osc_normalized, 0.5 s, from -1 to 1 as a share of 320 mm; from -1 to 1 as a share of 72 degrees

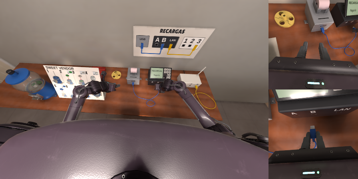R 523 -189 61, 38 6 -92, 3 -100 -6, 16. L 483 168 158, 56 -40 -73, -36 -91 21, 34. Base. Camera 120 5 768, 48 3 -88, 6 -100 0

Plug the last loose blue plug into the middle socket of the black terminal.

[0.062, -0.016, -0.049, -0.034, 0.005, -0.020, 1.00, -0.001, 0.001, 0.002, 0.000, 0.000, 0.000, 0.39, 0.000, 0.000, 0.000]
